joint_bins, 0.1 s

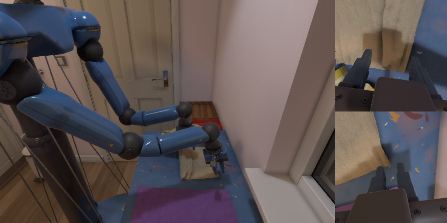R joints -19 36 57 -5 -81 -70, 666 -30 868, 24 0 -97, 97 0 24, 22. L joints -13 16 94 0 -108 -76, 522 111 885, 4 0 -100, -100 -1 -4, 66. Torso joints 708. Base. Camera 494 -612 1504, -7 87 -48, 100 6 -5

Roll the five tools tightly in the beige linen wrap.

128 128 128 128 128 128 61 134 127 130 128 128 122 191 128 128 128 128
